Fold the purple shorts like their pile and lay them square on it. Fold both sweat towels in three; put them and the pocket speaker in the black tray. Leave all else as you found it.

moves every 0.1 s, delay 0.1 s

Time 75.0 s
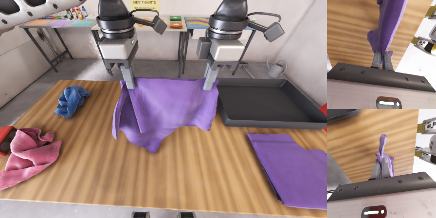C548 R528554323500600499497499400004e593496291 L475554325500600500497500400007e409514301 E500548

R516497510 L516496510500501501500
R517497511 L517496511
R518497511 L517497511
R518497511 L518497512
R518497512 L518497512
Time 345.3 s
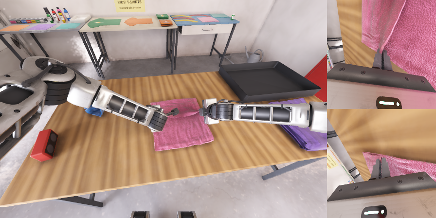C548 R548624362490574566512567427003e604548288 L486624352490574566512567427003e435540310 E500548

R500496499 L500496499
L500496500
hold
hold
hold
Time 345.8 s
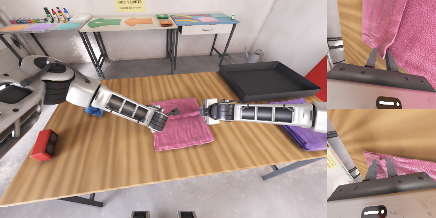C548 R548623361490574566512567427024e605547288 L487623351490574566512567427025e435539310 E500548

R500500500
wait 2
R500499499 L500500499
R501498497 L500499497
R501498495 L500498495
R501498495 L501497495
R501498494 L501498494
R501497493e503496498 L501498493
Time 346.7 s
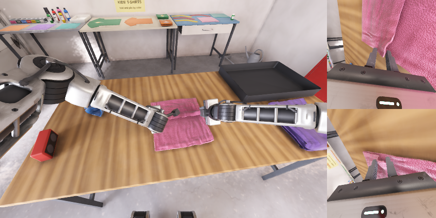C548 R548622359490574566512567427024e606547287 L487622350490574566512567427025e434539310 E500548

R501497492500501501500 L501497492
R501497491 L501496492
R501497490 L501497490e502494501
R501496489 L501497489e502494501
R502496489 L502496488e500499500
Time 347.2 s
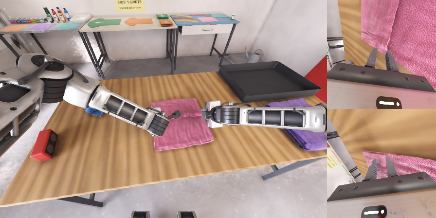C548 R549620355490574566511567427024e608546285 L487620345490574566512567427025e435538310 E500548

R502496488499500500504 L502495488499500500504e499499500
R501496486497499500500 L502495486497500500500e498497500
R502494485495499499504 L502494485495500499503e497495500
R502493483492499498500 L503493483492499499500e496491501
R501493482489500498503 L503494481489499498504
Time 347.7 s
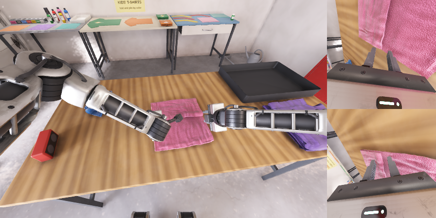C548 R550618348490577563512564424033e611544282 L489618338490577563512564424032e434537310 E500548

R502494482487500498500 L503494480487499498500
R502493482486499498504 L503493481486499498503
R502495482486499498500e498485504 L504495481486500498500
R501497484486499498500 L503497483487500498500
R501500485488499498500 L502500484488499498500
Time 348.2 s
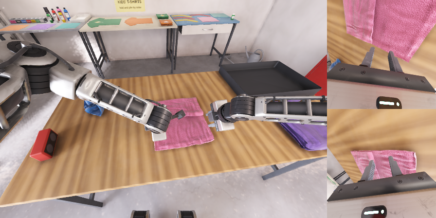C548 R551614338492589544515545412040e613536282 L490614328493590544515544412039e431532310 E500548

R502502486489500498500 L503502485489499498500
R502503487490500498500 L503503487490500498500
R501504488491500498503 L502505488490500498503
R501507488491500498500 L501507488491500498500
R501508489491500499500 L502507488491500498500
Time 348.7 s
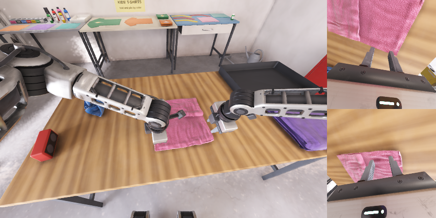C548 R552615331495597526517526405043e612534284 L492615320496597525517525405043e428533310 E500548

R501509490491500499500 L502508490492500499500
R501509491492500498500 L502509491492500499500
R501509492493500498500 L501510491493500499500
R501509492494500499500 L500510492493499499503
R501510493494500499500 L501510493494499499500
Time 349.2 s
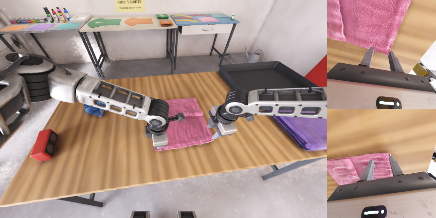C548 R552620326498599511517511402043e609535286 L493620315498599510518510402042e427537309 E500548

R501510494494500499500 L501509494495500499500
R501509495495500499500 L501508495495500499500
R501507495496500499500 L500508495495500499500
R500504497
R500502499499500500500 L500502499
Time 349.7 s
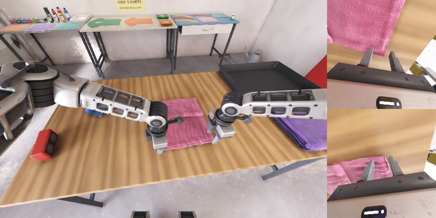C548 R553624323500600501517501401043e607537288 L493625312500600500518500402045e427541309 E500548

hold
hold
hold
R500502500 L500501500
R500504500 L500503500
R500505500 L500505500
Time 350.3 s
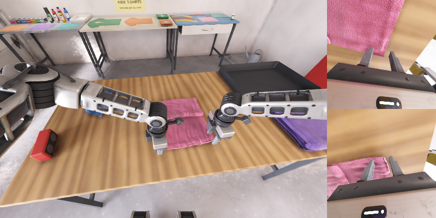C548 R553625322500600500517500401043e607538288 L493625311500600500518500402045e427542309 E500548

R500505500 L500505500
R500504500 L500505500
R500504500 L500505500
R500505500 L500505500
R500505500 L500504500
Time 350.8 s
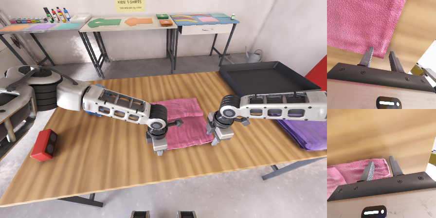C548 R553628322500600500517500401043e607539288 L493628311500600500518500402045e427543308 E500548

L500504500
R500500500 L500500500
hold
hold
hold
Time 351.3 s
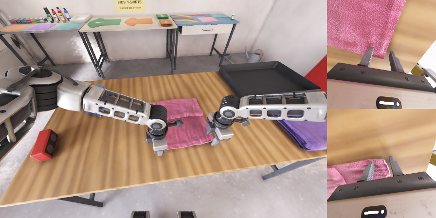C548 R553628322500600500517500401043e607539288 L493628311500600500518500402045e427543308 E500548

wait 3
R500502500 L500502500
hold
R500502500
R500503500
hold
R500503501499500500497 L500502501500500500494
R500503502 L500502502
R500503502499500500494 L500502503499500500494
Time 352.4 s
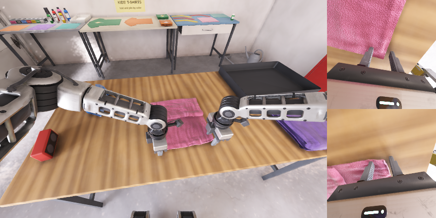C548 R553628323500600500517500401039e606539289 L493628312500600500518500402039e427544308 E500548

R500503503 L500502504
R500502503500500500495 L499502504499500500495
R500503504 L499503504
R500503504499500500494 L499503504500500500494
R500503504 L499503504
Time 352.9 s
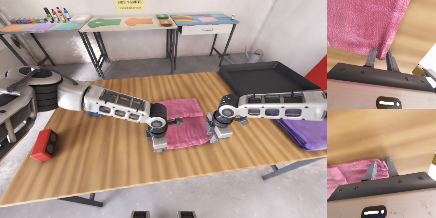C548 R552628324500600501517501402028e606539289 L493628313500600500518499402028e427544309 E500548

R500503503500500500495 L499503504500500500495
R500503504 L499503504
R500502504499500500494 L499503504500500500495
R500503505 L499503505
R500503504500500500497 L499503504499500500496
